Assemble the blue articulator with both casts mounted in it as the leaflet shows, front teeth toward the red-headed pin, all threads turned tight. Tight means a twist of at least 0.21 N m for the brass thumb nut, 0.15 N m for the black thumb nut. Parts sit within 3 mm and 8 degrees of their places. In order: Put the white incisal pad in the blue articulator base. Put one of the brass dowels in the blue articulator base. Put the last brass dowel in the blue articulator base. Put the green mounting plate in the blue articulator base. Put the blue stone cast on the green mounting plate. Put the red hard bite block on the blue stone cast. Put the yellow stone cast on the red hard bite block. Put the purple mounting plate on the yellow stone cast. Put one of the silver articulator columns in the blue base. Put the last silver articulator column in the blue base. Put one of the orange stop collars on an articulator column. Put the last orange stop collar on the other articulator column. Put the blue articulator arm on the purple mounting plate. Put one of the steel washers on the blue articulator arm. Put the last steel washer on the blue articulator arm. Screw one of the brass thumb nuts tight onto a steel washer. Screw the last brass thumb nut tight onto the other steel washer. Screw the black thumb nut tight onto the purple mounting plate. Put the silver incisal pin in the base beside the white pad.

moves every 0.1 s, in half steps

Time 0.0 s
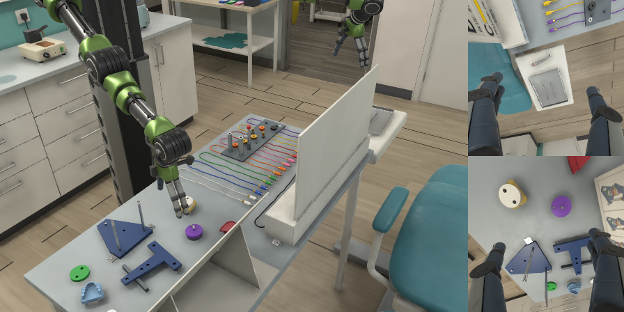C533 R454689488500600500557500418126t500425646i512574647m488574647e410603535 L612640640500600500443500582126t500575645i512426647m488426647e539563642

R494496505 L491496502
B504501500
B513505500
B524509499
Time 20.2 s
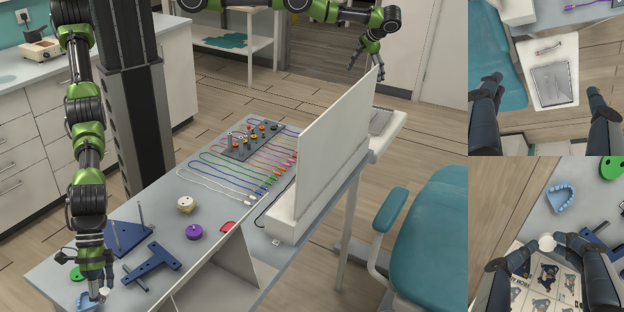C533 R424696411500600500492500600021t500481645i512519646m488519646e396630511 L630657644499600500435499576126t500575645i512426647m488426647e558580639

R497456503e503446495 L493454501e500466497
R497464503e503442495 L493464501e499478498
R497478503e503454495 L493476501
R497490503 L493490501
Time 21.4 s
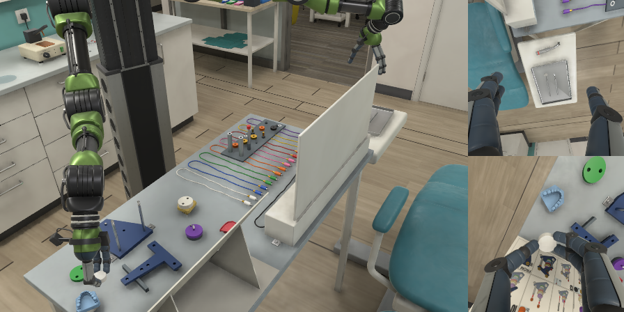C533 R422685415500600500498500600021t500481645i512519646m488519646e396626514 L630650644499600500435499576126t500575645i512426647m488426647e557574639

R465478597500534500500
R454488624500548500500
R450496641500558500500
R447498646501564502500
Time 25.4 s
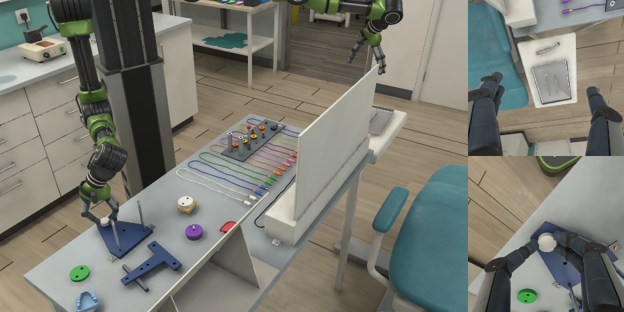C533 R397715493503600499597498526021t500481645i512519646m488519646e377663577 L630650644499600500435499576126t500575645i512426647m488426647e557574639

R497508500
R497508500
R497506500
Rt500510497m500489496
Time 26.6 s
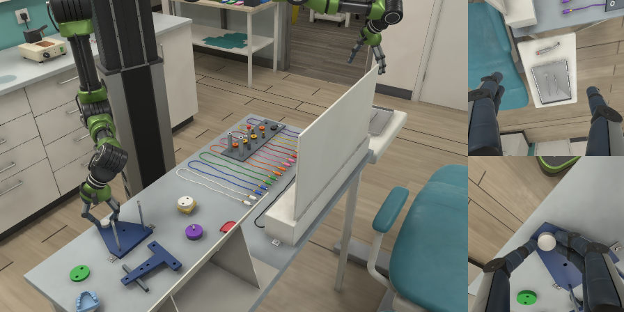C533 R397715494502600499597498525028t500477645i512523646m488522646e377663577 L630650644499600500435499576126t500575645i512426647m488426647e557574639

R520466520496510498500m500503500
R539470535490516495500t500504500i500496500m500496500
R561476555480526489500
R574480571469532479500
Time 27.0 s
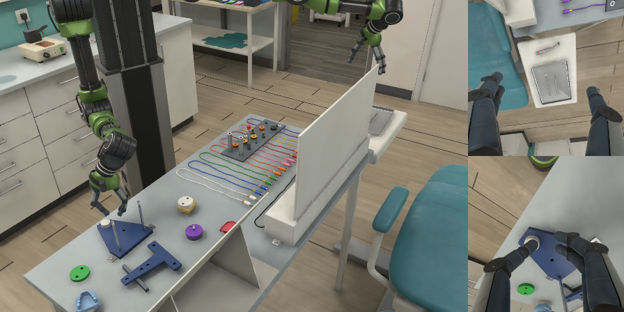C533 R406710500506599490599495514024t500479645i512520646m488520647e376663581 L630650644499600500435499576126t500575645i512426647m488426647e557574639

R578484578461534467500t500504500i500496500m500495500
R575486578459534459500t500501500i500499500m500499500
R578486581470538450500t500505498i500497499m500496499
R583484587484542445500t500501500i500499500m500499500
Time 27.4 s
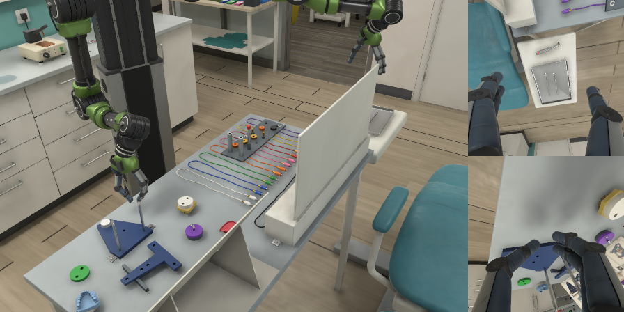C533 R419707512522592466597476498019t500482645i512518646m488517646e366663594 L630650644499600500435499576126t500575645i512426647m488426647e557574639

R592482595504546444500t500505498i500496499m500496499
R598480598519546446500t500500501i500499501m500500501
R599480602532546448500t500502500i500498500m500498500
R596480602540546452500t500498502i500500501m500501501
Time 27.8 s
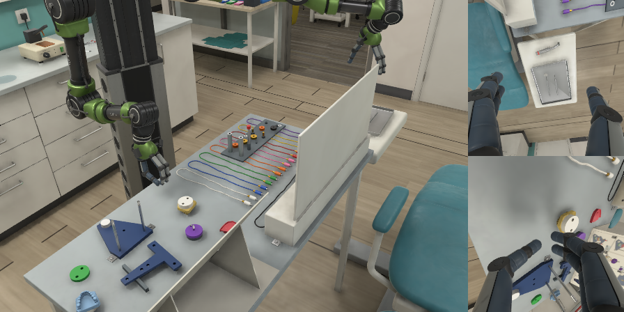C533 R439703532542583463576446464014t500485645i512516646m488515646e360662596 L630650644499600500435499576126t500575645i512426647m488426647e557575639

R593480602548546458500
R591478601552548463500m500501500
R591478601558548469500
R589478603558548476500
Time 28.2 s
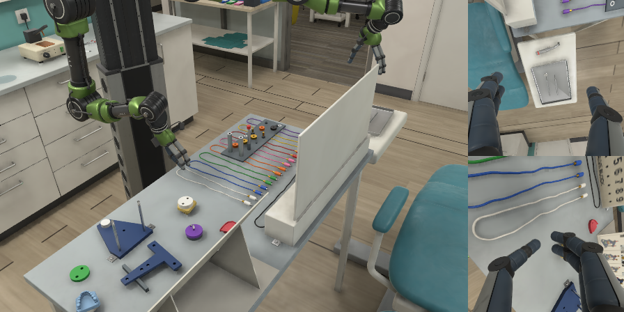C533 R456700550550583475547449428016t500483646i512516647m488516647e361662592 L630650644499600500435499576126t500575645i512426647m488426647e557574639

R586480603560548487500
R585478601560550499500
R581478599556550513500
R577480595549550523500
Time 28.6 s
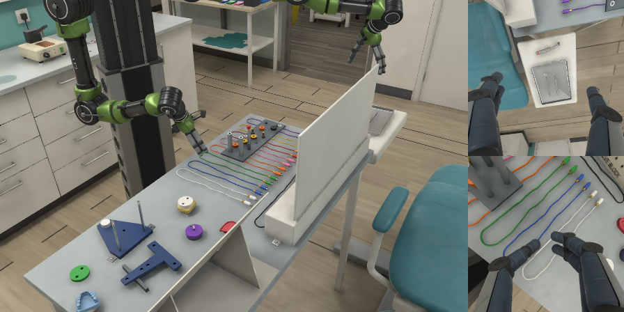C533 R472696569543590489520478405016t500483646i512516647m488516647e370663587 L630650644499600500435499576126t500575645i512426647m488426647e557574639

R573480590540548534500
R572480589532548543500
R571480592525552547500
R571480597518554548500
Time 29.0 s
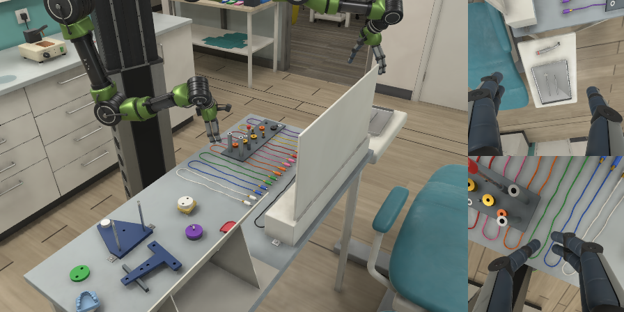C533 R484694585515599497491499400016t500483646i512516647m488516647e389662583 L630650644499600500435499576126t500575645i512426647m488426647e557574639

R573478609511558538500
R577478619507562523500
R577480626504564510500
R576486630503564503500
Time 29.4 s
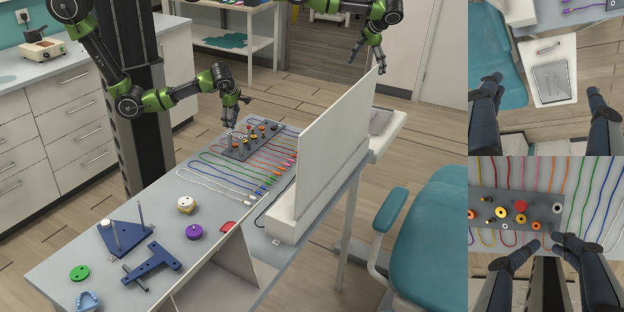C533 R497691603499600499459499409016t500483646i512516647m488516647e406657587 L630650644499600500435499576126t500575645i512426647m488426647e557574639

R573498630502560499500
R570510627502554496500
R560526612500546494500
R550540594500540494500
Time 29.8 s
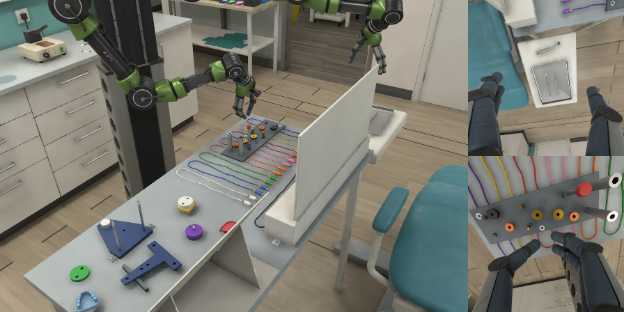C533 R511693628499600500428499430016t500483646i512516647m488516647e415653595 L630650644499600500435499576126t500575645i512426647m488426647e557574639

R534558566499532496500
R521568543500526497500
R508568522500518497500
R502556509500510497500
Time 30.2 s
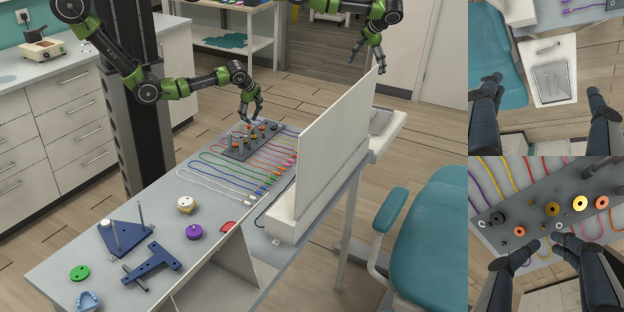C533 R515705636499600500419499442016t500483646i512516647m488516647e418650600 L630650644499600500435499576126t500575645i512426647m488426647e557574639

R498534501
R499516498500502497500
hold
hold
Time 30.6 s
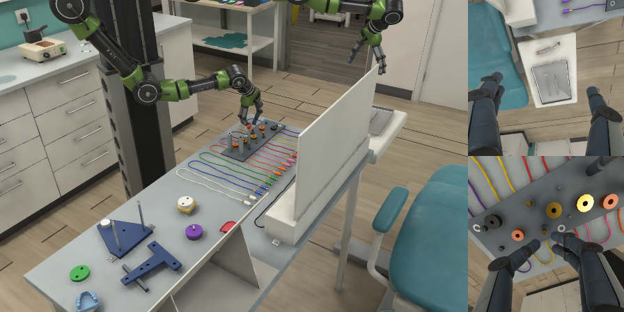C533 R516708636500600500418500443016t500483646i512516647m488516647e418650600 L630650644499600500435499576126t500575645i512426647m488426647e557574639

hold
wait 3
R500510497
R505524496
R505532496
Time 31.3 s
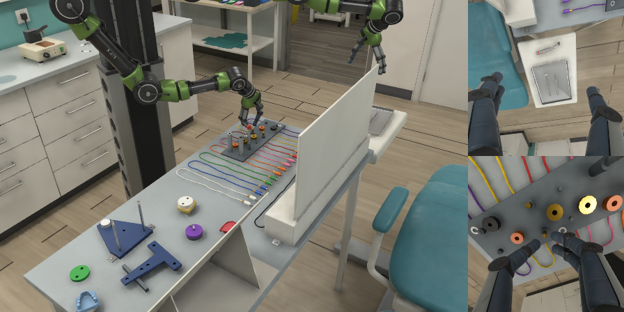C533 R516711636500600500418500443016t500483646i512516647m488516647e418650600 L630650644499600500435499576126t500575645i512426647m488426647e557574639

R502530499
R497520500
hold
hold
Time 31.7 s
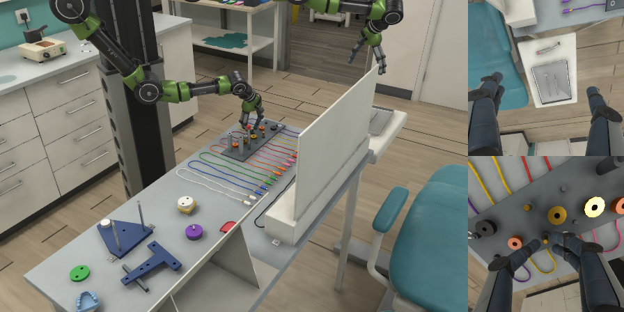C533 R517714636500600500418500443016t500483646i512516647m488516647e419650600 L630650644499600500435499576126t500575645i512426647m488426647e557574639

Rt500506499i500495500m500496500
Rm500495500
Rt500506500i500495500
Rt500505500i500494500m500495500
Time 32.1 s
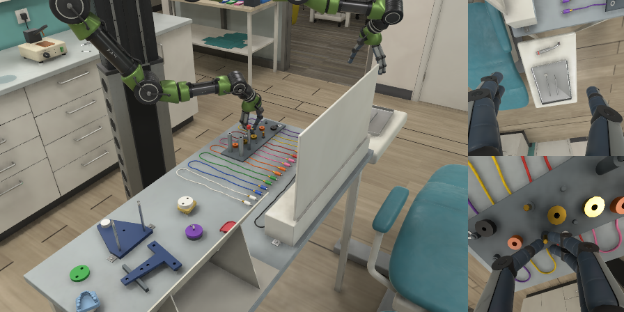C533 R517714636500600500418500443006t500489645i512511647m488512647e419650600 L630650644499600500435499576126t500575645i512426647m488426647e557574639

Rt500505500i500494500m500495500
Rt500505500i500494500m500495500
Rt500500499i500499499m500495500
Rt500503498i500496498m500499499
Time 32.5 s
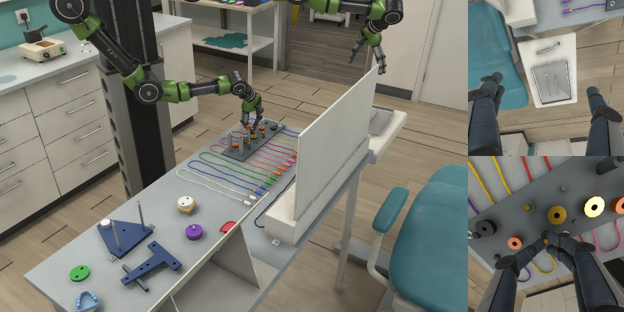C533 R517714636500600500418500443000t500491646i512509648m488507647e419650600 L630650644499600500435499576126t500575645i512426647m488426647e557574639

Rt500506497i500494497m500498498
Rt500509496i500491496m500496497
hold
Ri500490496
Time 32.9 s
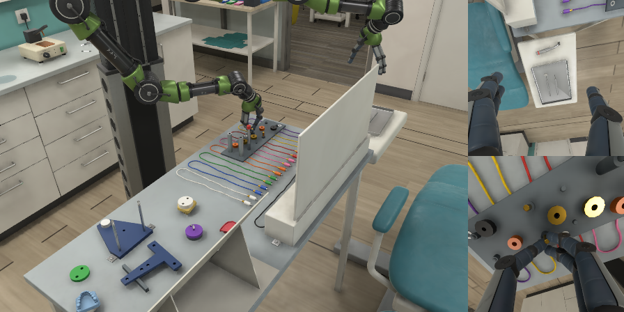C533 R517714636500600500418500443000t500493644i512509647m488504644e419650600 L630650644499600500435499576126t500575645i512426647m488426647e557574639

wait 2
R497494500
R497490500
R497486500
R497480500
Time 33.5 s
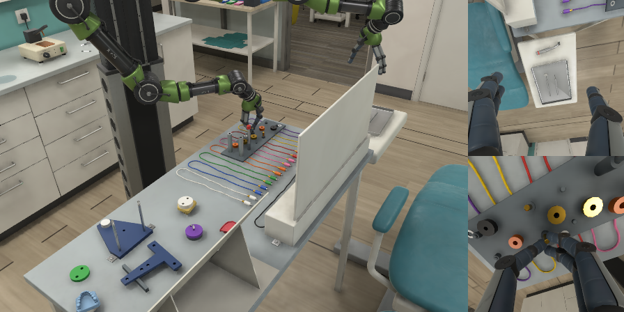C533 R517713636500600500418500443000t500493644i512509647m488503644e419650600 L630650644499600500435499576126t500575645i512426647m488426647e557574639

R497466500
R496448498
R487430488
R478416474500502500500
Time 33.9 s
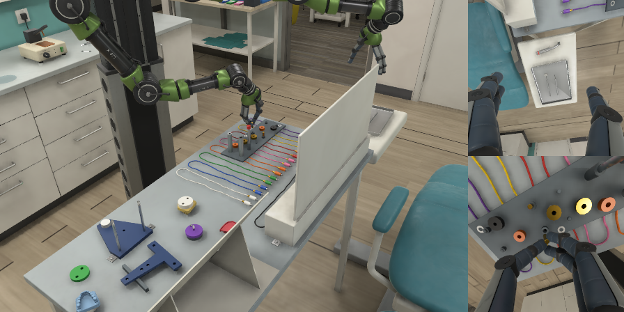C533 R516705635500600500418500443000t500493644i512509647m488503644e418651600 L630650644499600500435499576126t500575645i512426647m488426647e557574639

R462416451
R450424430
R433440407498502501500
R421454391498504501500
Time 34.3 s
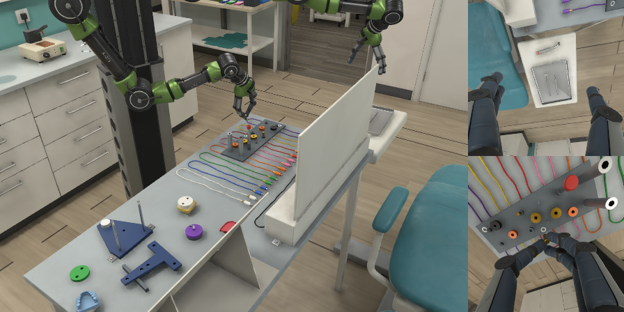C533 R508691624501600500417501444000t500493644i512509647m488503644e410655595 L630650644499600500435499576126t500575645i512426647m488426647e557574639

R412470380498504501500
R411482376500504503500
R410492374500504503500
R410500374498504501500
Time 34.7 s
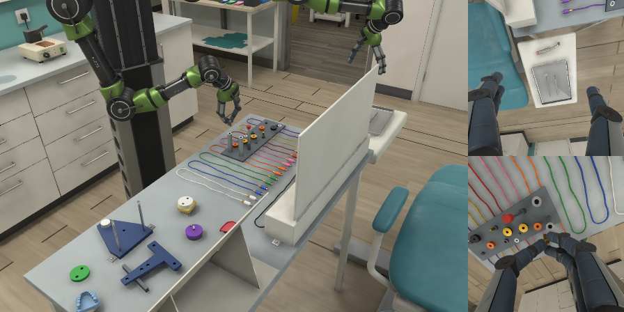C533 R493687601501600501416501446000t500493644i512509647m488503644e396660587 L630650644499600500435499576126t500575645i512426647m488426647e557574639

R410506374498504501500
R410510374498504501500
R410512374498504501500t500506498i500489496
R410514374498506501500
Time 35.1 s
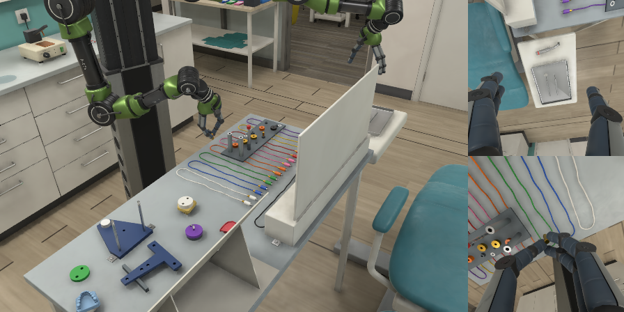C533 R476688579500600500414501449000t500493644i512509647m488503644e381663584 L630650644499600500435499576126t500575645i512426647m488426647e557574639

R411512376
R410512374498504501500
R410512374498504501500
R410514374498506501500
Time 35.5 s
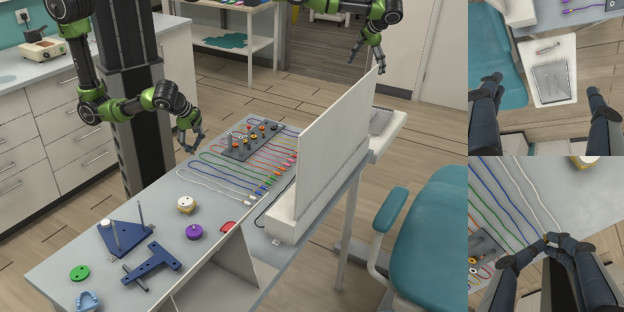C533 R460690556501600500413501451000t500493645i512509647m488503644e373663586 L630650644499600500435499576126t500575645i512426647m488426647e557574639

R410514374
R410514374498504501500
R410512374498504501500
R410512374498504501500
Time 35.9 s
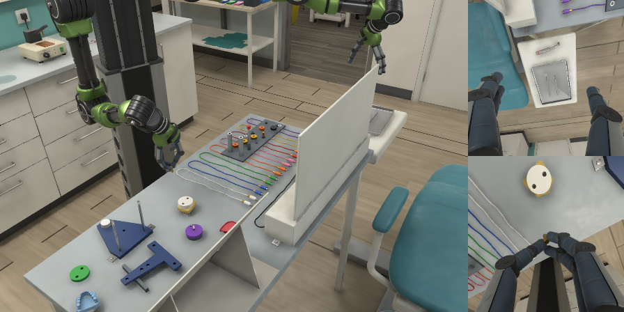C533 R444693534500600500411501454000t500493645i512509647m488503644e373663586 L630650644499600500435499576126t500575645i512426647m488426647e557574639

R411512373498504501500
R411514373498504501500
R411514373498504501500
R410516374498504501500
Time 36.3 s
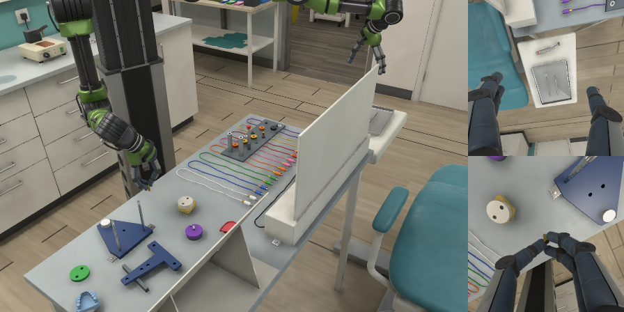C533 R429695511501600500410501456000t500493645i512509647m488503644e376663578 L630650644499600500435499576126t500575645i512426647m488426647e557574639

R416524382
R427534397500502500500
R443546422498502501500
R460552447498502501500
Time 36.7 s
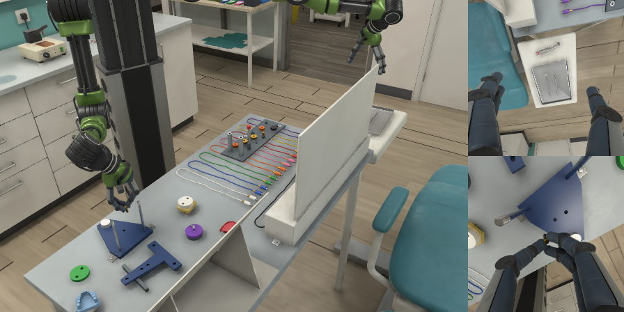C533 R415701492501600501409501457000t500493645i512509647m488503644e378661567 L630650644499600500435499576126t500575645i512426647m488426647e557574639

R478554471
R490550488
R495534497
hold
